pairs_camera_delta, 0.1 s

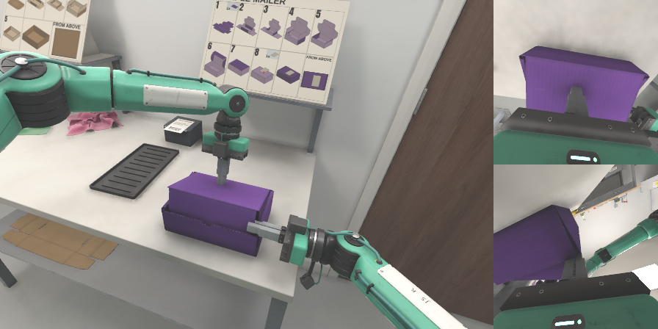R 15 140 565, -95 -22 21, -27 32 -91, 2. L -67 41 671, -14 93 34, 95 22 -22, 0. Base. Camera 521, 7 -83 -55

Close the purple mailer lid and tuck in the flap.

R: position x=-1 y=+0 z=+1 rotation rx=-0.1 ry=+0.4 rz=+0.3 grip=+15 | L: position x=+0 y=+4 z=+1 rotation rx=-0.1 ry=+0.0 rz=+0.0 | base forward=+0 left=+0 turn_left=+0.0
